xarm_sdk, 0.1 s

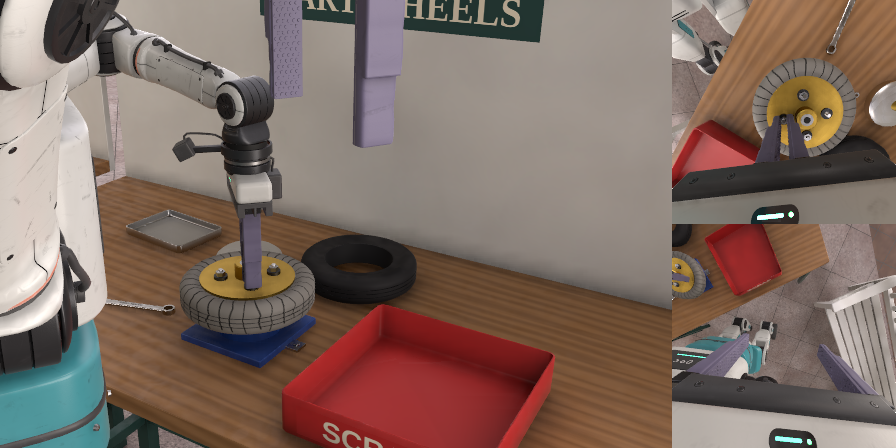R 280 -277 492, 0 0 -100, 0 -100 0, 128. L 391 196 117, 0 0 -100, 22 98 0, 12. Base. Camera 54 -747 620, 41 82 -39, 90 -44 1
right.set_servo_cartesian([280.1, -276.9, 491.9, -179.9, 0.0, -0.1])
right.set_gripper_position(850)
left.set_servo_cartesian([391.1, 195.9, 116.5, -180.0, 0.2, 167.5])
left.set_gripper_position(80)
base.move(0.0, 0.0, 0.0)

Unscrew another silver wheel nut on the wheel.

right.set_servo_cartesian([279.9, -276.8, 492.2, -180.0, 0.0, -0.1])
left.set_servo_cartesian([391.1, 195.9, 116.5, -180.0, 0.2, 196.3])
left.set_gripper_position(0)
base.move(0.1, 0.1, 0.0)
